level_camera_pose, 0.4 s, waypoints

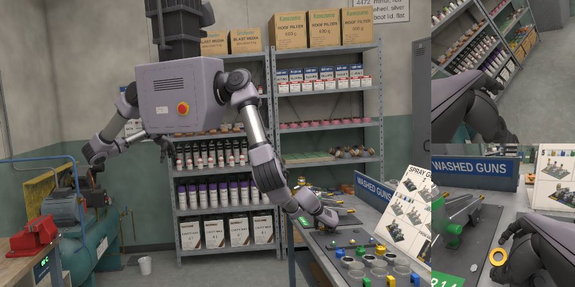R 412 570 1403, -4 84 54, 99 10 -9, 27, tips 15 17 125, 23 75 126, 5 44 74, -11 40 66, -27 38 60. L -276 301 1836, 0 100 0, -43 0 -90, 96, tips 15 12 123, 26 -105 124, 5 -106 125, -16 -106 122, -40 -102 103. Base. Camera 583, -1 13 99, 100 8 0
R603643601496584554599510491027t500500500i500500500m500500500r500500500l500500500 L431575709500600500457500410096t500500500i500500500m500500500r500500500l500500500 B500500500

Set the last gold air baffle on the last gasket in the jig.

R603643601496584554599511491016t500508500i499491501m500500501
